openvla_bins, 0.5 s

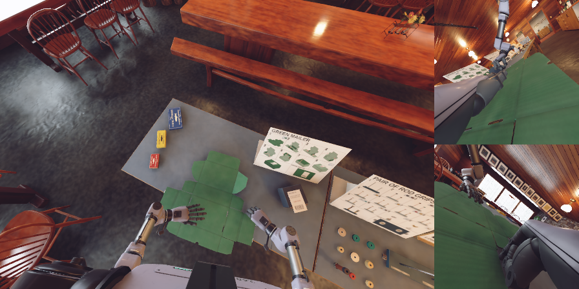R 185 409 865, -34 2 94, -62 -76 -21, 0, tips 21 44 80, 20 47 125, 5 43 74, -11 40 66, -27 38 59. L -157 438 887, 41 32 85, -91 21 36, 29, tips 55 -104 74, 30 -143 97, 5 -153 101, -20 -144 97, -44 -123 85. Base. Head 8 68. Camera 1766, 0 -37 -93

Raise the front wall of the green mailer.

128 128 128 128 128 128 0 128 128 128 128 128 128 128 128 128 128 128 128 128 128 128 78 199 96 118 130 178 79 128 128 128 128 128 128 128 128 128 128 128 128 128 128 128 128 128 128 128 128
